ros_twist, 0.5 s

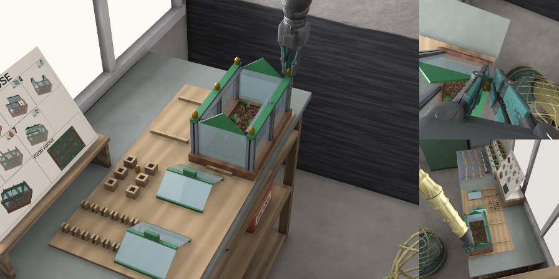R 421 -599 194, -1 0 -100, -89 45 1, 15. Camera 701 896 1188, -2 -76 -65, -100 3 -1

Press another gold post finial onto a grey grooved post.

twist: {linear: {x: 0.000, y: -0.001, z: -0.020}, angular: {x: 0.00, y: 0.00, z: 0.00}}
gripper: {position: 0.000}
